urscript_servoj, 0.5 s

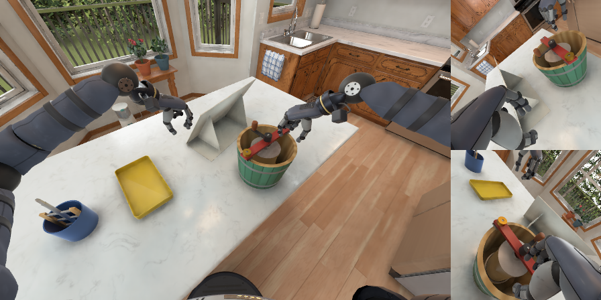R joints 92 62 -91 98 107 -57 -28, 545 -245 264, 0 -1 -100, 51 86 -1, 29, tips 15 17 125, 15 77 125, 6 44 74, -10 40 66, -22 39 60. L joints 76 44 -64 100 81 -70 1, 569 133 293, 0 0 -100, -64 77 0, 34, tips 15 -23 124, 23 -71 126, 6 -71 126, -10 -40 67, -22 -39 60. Torso joints 873. Base. Head -2 48. Camera 129 -3 663, 67 -2 -74, -4 -100 0
servoj([1.5985, 1.0819, -1.5869, 1.7103, 1.8683, -0.9963, -0.4894]) # right
rq_move(179) # right
set_thumb([0.015, 0.017, 0.125]) # right
set_index([0.015, 0.077, 0.125]) # right
set_middle([0.006, 0.044, 0.074]) # right
set_ring([-0.010, 0.040, 0.066]) # right
set_little([-0.022, 0.039, 0.060]) # right
servoj([1.3182, 0.7757, -1.1159, 1.7370, 1.4146, -1.2245, 0.0248]) # left
rq_move(166) # left
set_thumb([0.015, -0.023, 0.124]) # left
set_index([0.023, -0.071, 0.126]) # left
set_middle([0.006, -0.071, 0.126]) # left
set_ring([-0.010, -0.040, 0.067]) # left
set_little([-0.022, -0.039, 0.060]) # left
set_torso([0.873])
set_base([0.000, 0.000, 0.0000])
set_head([-0.0369, 0.8371])

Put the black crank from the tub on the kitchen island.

servoj([1.5881, 0.8575, -1.5739, 1.5147, 1.9306, -1.0269, -0.6151]) # right
set_index([0.015, 0.078, 0.125]) # right
set_little([-0.021, 0.039, 0.060]) # right
servoj([1.3177, 0.7757, -1.1165, 1.7405, 1.4128, -1.2241, 0.0284]) # left
rq_move(164) # left
set_thumb([0.015, -0.022, 0.124]) # left
set_index([0.023, -0.072, 0.126]) # left
set_middle([0.006, -0.072, 0.125]) # left
set_little([-0.021, -0.039, 0.059]) # left
set_base([0.000, 0.000, 0.0004])
